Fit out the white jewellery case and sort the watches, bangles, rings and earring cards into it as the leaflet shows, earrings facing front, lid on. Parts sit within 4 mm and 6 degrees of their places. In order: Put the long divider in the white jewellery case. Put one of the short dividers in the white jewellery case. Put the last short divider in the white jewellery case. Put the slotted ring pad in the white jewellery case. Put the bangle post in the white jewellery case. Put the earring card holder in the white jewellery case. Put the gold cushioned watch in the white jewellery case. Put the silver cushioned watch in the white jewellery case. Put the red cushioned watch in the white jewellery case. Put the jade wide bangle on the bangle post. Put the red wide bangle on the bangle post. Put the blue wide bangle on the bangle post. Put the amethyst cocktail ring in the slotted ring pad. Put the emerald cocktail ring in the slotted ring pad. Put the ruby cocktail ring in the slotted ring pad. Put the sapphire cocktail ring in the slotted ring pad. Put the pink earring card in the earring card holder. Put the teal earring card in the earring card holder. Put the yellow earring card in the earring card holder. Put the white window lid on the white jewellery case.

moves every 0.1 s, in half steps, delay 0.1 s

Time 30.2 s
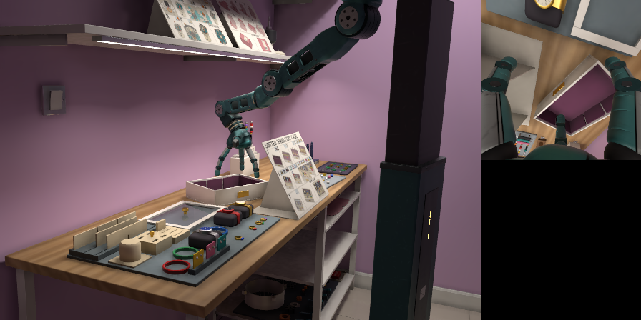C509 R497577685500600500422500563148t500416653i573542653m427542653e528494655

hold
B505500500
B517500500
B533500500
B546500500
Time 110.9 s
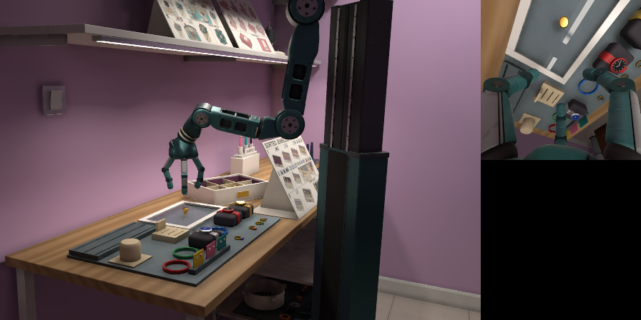C509 R450577613501600501595499468081t500451652i542524652m458524652e531523610

R454494396497466500500
R455494395497466500500
R455494395499468502500
R456494396499468502500
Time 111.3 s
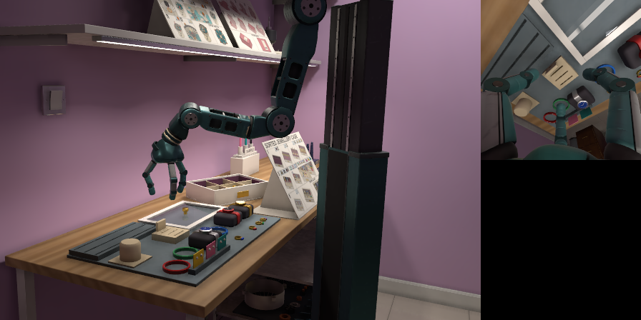C509 R441575591501600501600499493081t500451652i542524652m458524652e520521605

R456494396499470502500
R456494396499472502500
R455492395499472502500
R456492396497474500500
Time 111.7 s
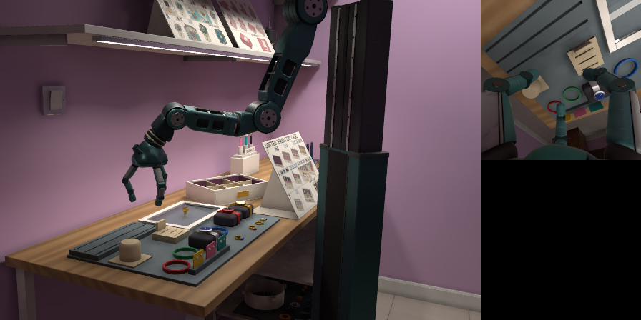C509 R431574569500600501599500514081t500451652i542524652m458524652e508516596

R458494397497476500500
R460494404499478502500
R468496423499482502500
R477498445499488502500
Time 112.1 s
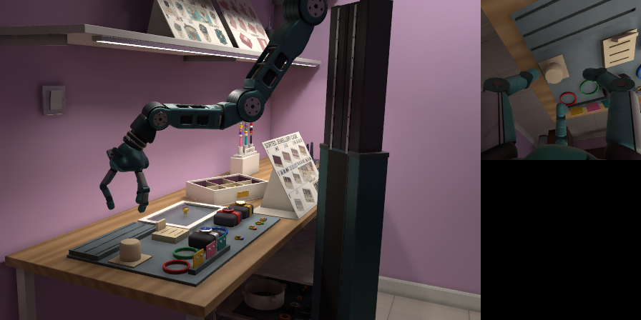C509 R422573549500600501595500531081t500451652i542524652m458524652e495505584

R488498473
R496498492
hold
hold
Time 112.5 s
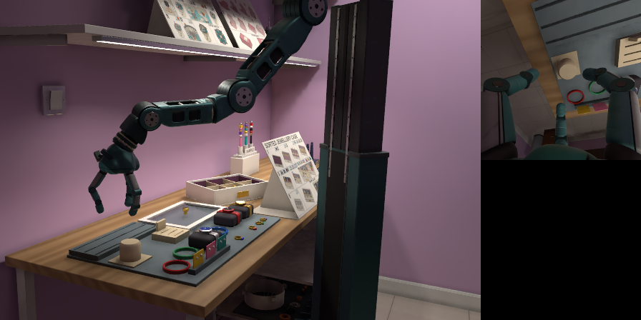C509 R420573543500600500594500535081t500451652i542524652m458524652e493503582

R500504500
R500518500e502518501
R500534500e502536501
R502548501e500546500
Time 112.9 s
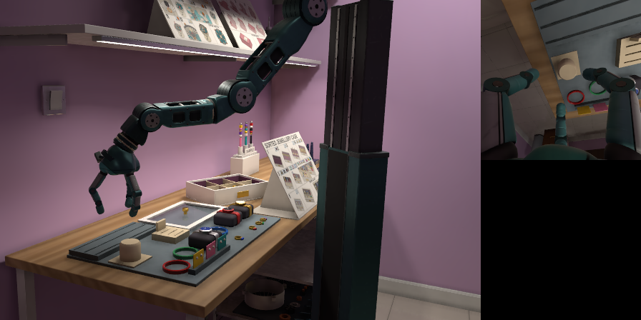C509 R420576543500600500594500535081t500451652i542524652m458524652e493506582

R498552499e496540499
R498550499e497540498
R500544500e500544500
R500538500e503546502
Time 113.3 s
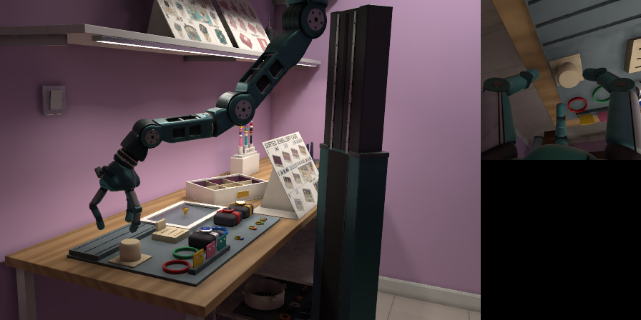C509 R420585543500600500594500535081t500451652i542524652m458524652e492513582

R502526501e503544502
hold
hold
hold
